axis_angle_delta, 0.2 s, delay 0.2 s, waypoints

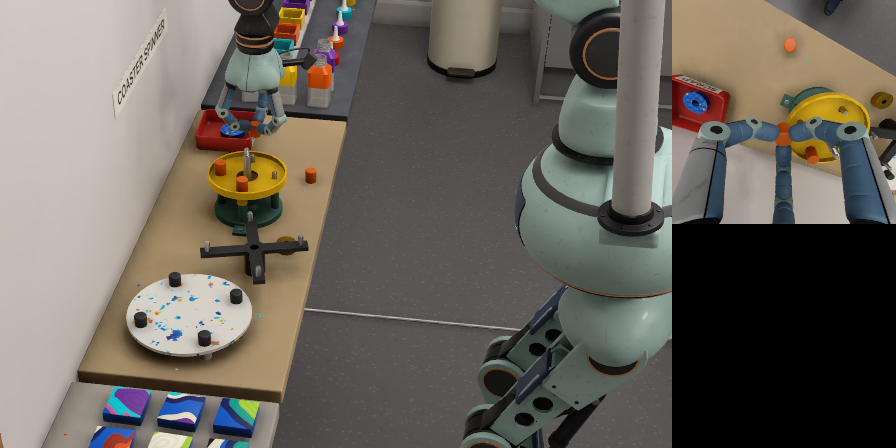R 514 48 911, 2 0 -100, -6 100 0, 13, tips 0 -15 132, 12 7 132, -13 7 132. Base. Camera -41 1542 1840, 22 -79 -57, -96 -28 2

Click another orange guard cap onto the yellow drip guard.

position: -0.6 2.6 -0.3; rotation: 0.06 0.18 -0.98 3.9; gripper: 0.0; thumb: 0.0 1.1 -0.8; index: -1.6 -0.9 -1.4; middle: 1.6 -0.8 -1.3
base: 0.0 0.0 0.0
